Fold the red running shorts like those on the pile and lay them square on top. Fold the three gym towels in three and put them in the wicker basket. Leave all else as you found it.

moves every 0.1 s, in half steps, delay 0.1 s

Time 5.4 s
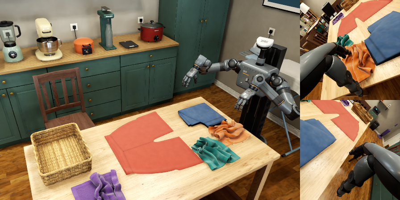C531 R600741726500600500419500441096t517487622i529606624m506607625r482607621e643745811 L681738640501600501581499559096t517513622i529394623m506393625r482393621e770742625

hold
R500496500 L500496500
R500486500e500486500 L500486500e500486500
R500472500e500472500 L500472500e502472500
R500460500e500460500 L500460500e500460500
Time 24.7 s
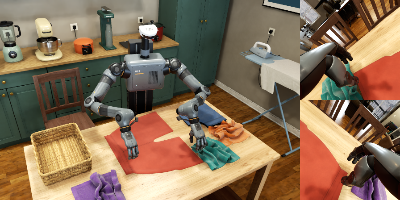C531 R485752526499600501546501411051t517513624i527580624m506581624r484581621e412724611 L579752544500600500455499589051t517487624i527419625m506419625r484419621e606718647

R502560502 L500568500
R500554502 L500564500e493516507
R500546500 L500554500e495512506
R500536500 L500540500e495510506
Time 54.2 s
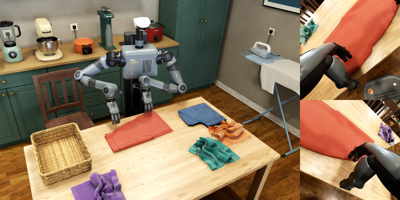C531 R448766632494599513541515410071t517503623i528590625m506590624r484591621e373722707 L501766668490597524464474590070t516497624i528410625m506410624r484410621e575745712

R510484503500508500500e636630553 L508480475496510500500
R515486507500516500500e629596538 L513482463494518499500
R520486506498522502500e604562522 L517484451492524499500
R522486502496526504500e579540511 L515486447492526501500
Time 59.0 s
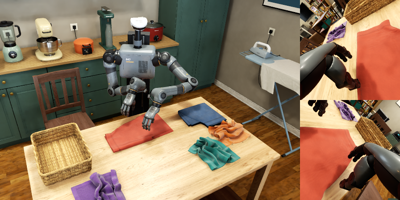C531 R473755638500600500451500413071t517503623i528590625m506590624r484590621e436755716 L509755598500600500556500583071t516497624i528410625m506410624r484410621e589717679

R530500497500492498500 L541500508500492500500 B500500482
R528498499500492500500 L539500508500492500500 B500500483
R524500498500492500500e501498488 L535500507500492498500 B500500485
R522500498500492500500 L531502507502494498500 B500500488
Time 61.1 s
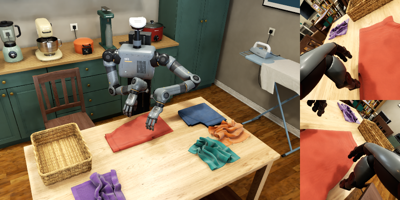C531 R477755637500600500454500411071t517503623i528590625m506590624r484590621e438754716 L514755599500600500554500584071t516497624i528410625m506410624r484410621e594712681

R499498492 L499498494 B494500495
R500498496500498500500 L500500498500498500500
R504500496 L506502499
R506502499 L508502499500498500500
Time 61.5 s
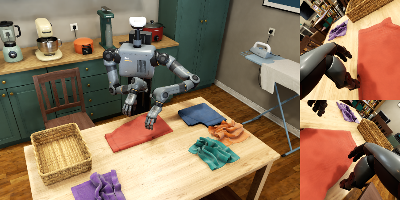C531 R476755638500600500453500412071t517503623i528590625m506590624r484590621e438754718 L513755599500600500554500584071t516497624i528410625m506410624r484410621e592713681

R506500501 L506500501
L504498502
R500500500500498500500
hold
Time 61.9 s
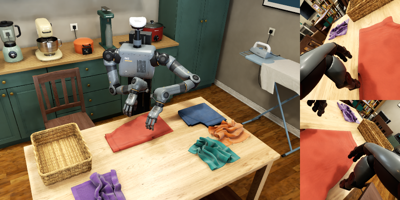C531 R477755638500600500454500411071t517503623i528590625m506590624r484590621e439754718 L514755599500600500554500584071t516497624i528410625m506410624r484410621e593712682

R500500500
hold
hold
hold
R500502500e496494504 L500502500e498496502
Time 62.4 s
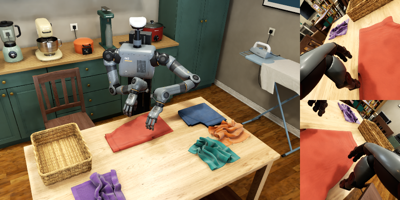C531 R477755638500600500454500411071t517503623i528590625m506590624r484590621e438754718 L514755599500600500554500584071t516497624i528410625m506410624r484410621e593712682

Re493484509 Le498490504
Re491476513 Le496484504
R498502502e489472515 Le495482506
Re489470515 Le495480506
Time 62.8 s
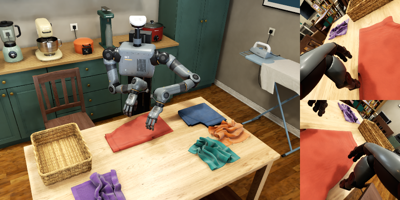C531 R477755638500600500454500411071t517503623i528590625m506590624r484590621e437751719 L514755599500600500554500584071t516497624i528410625m506410624r484410621e593710682

Re489470513 Le495480506
R500500500e491472511 L500500500e496482504
Re493478509 Le496486504
R500498500 L500498500
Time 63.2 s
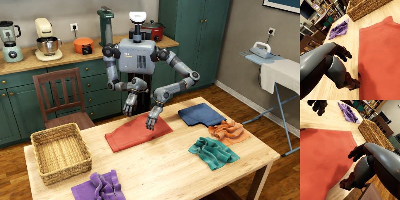C531 R477755638500600500454500411071t517503623i528590625m506590624r484590621e435744722 L514755599500600500554500584071t516497624i528410625m506410624r484410621e592706683

hold
hold
hold
hold
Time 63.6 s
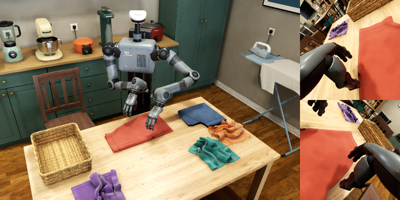C531 R477755638500600500454500411071t517503623i528590625m506590624r484590621e435743722 L514755599500600500554500584071t516497624i528410625m506410624r484410621e591705683

Re487496493
Re461494468
R498500500e439490448
Re432484437
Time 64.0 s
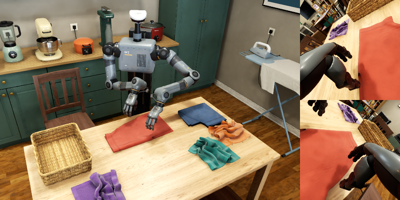C531 R477755638499600500454500411071t517503623i528590625m506590624r484590621e431742719 L514755599500600500554500584071t516497624i528410625m506410624r484410621e591705683

Re436476436
R498500500e440470436
Re444464436
R498498498e448460437
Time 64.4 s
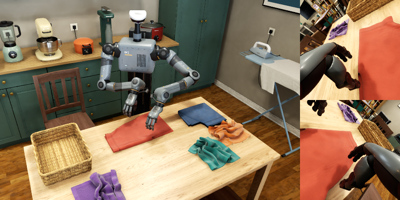C531 R477755638499600500455500411071t517503623i528590625m506590624r484590621e417738706 L514755599500600500554500584071t516497624i528410625m506410624r484410621e591705684

Re454454437
R498498498500502500500e457448440
Re461442440
Re465438441
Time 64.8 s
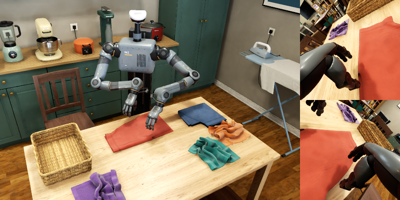C531 R477755638499600500454499411071t517503623i528590625m506590624r484590621e407728693 L514755599500600500554500584071t516497624i528410625m506410624r484410621e591705684

Re469434443
R498498498e475430445
R498498498500500498500e481426446
Re487422449
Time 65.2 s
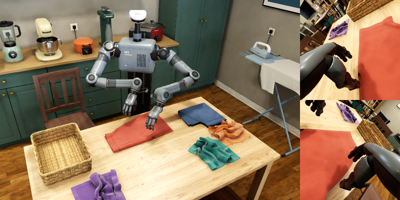C531 R477755638499600500454499411071t517503623i528590625m506590624r484590621e401714680 L514755599500600500554500584071t516497624i528410625m506410624r484410621e591705684

Re494418451
R500496498e500414456
Re508412459 L500500500
Re514408461
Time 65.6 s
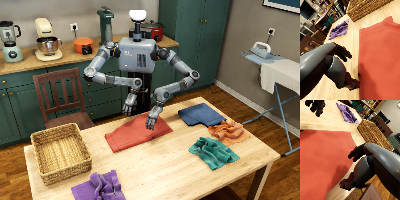C531 R477755638500600500454499411071t517503623i528590625m506590624r484590621e399696670 L514755599500600500554500584071t516497624i528410625m506410624r484410621e591705684

R500498498e521408466
Re525408472
R502496500500502498500e530418479
R506498503500506500500e523458488 L496500500500504500500
